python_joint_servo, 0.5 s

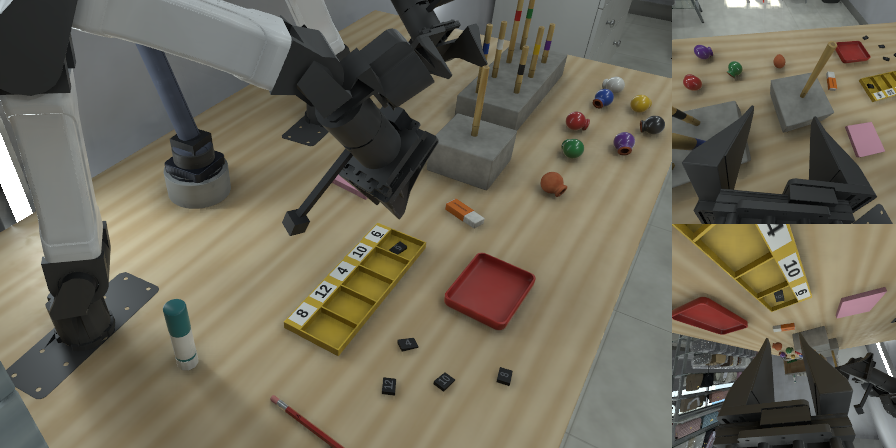R joints 43 5 110 29 73 -23, 330 -7 97, 21 59 -78, -94 33 -1, 38. L joints -54 -22 144 49 36 100, 305 358 138, 71 -40 -58, -50 -87 -2, 75. Camera 565 -587 576, -36 68 -64, 88 48 0
right.servo_j([0.744, 0.087, 1.927, 0.511, 1.279, -0.396])
right.gripper.move(0.038)
left.servo_j([-0.939, -0.393, 2.507, 0.854, 0.628, 1.754])
left.gripper.move(0.075)

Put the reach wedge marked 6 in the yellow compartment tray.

finish()
